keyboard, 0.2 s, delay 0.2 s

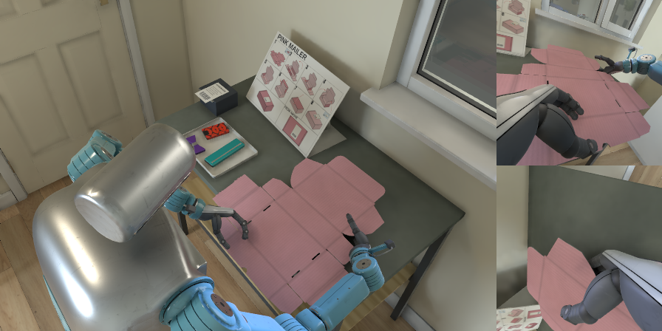R 311 1105 773, -26 -11 96, 37 91 20, 51, tips 15 14 124, 21 80 126, 4 79 125. L -42 1132 727, 45 57 -69, -80 -8 -59, 50, tips 15 -15 124, 21 -79 125, 4 -80 126. Base. Camera 1173, 0 74 67, 100 0 0

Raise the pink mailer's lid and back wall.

L> d31 s6 i2 q7 l2
